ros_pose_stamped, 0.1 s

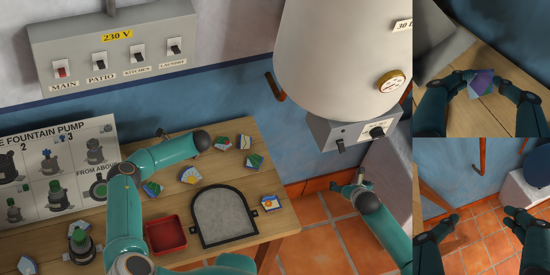R 603 -299 75, 66 10 -74, 17 -99 2, 80, tips 0 -49 146, 12 48 147, -12 48 147. L 569 339 38, 7 67 -74, 95 -26 -15, 38, tips 0 29 145, 12 -20 145, -12 -32 147. Base. Camera -474 58 1811, 55 6 -84, 21 -97 7
right_pose: {position: {x: 0.6029, y: -0.2986, z: 0.0749}, orientation: {x: -0.930, y: -0.081, z: -0.358, w: 0.022}}
right_gripper: {position: 0.0799}
right_thumb: {thumb_x: 0.0000, thumb_y: -0.0490, thumb_z: 0.1455}
right_index: {index_x: 0.0115, index_y: 0.0481, index_z: 0.1468}
right_middle: {middle_x: -0.0115, middle_y: 0.0478, middle_z: 0.1470}
left_pose: {position: {x: 0.5689, y: 0.3394, z: 0.0377}, orientation: {x: -0.758, y: -0.545, z: -0.240, w: 0.268}}
left_gripper: {position: 0.0376}
left_thumb: {thumb_x: 0.0000, thumb_y: 0.0288, thumb_z: 0.1451}
left_index: {index_x: 0.0115, index_y: -0.0197, index_z: 0.1449}
left_middle: {middle_x: -0.0115, middle_y: -0.0321, middle_z: 0.1470}
base: {forward: 0.0000, left: 0.0000, turn_left: 0.000}

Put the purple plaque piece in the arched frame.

right_pose: {position: {x: 0.6025, y: -0.2987, z: 0.0742}, orientation: {x: -0.931, y: -0.081, z: -0.356, w: 0.022}}
right_gripper: {position: 0.0804}
right_thumb: {thumb_x: 0.0000, thumb_y: -0.0492, thumb_z: 0.1455}
right_index: {index_x: 0.0115, index_y: 0.0485, index_z: 0.1468}
right_middle: {middle_x: -0.0115, middle_y: 0.0481, middle_z: 0.1470}
left_pose: {position: {x: 0.5584, y: 0.3130, z: 0.0497}, orientation: {x: -0.808, y: -0.467, z: -0.266, w: 0.243}}
left_gripper: {position: 0.0250}
left_thumb: {thumb_x: 0.0000, thumb_y: 0.0232, thumb_z: 0.1441}
left_index: {index_x: 0.0115, index_y: -0.0233, index_z: 0.1458}
left_middle: {middle_x: -0.0115, middle_y: -0.0217, middle_z: 0.1449}
base: {forward: 0.0001, left: 0.0002, turn_left: 0.000}
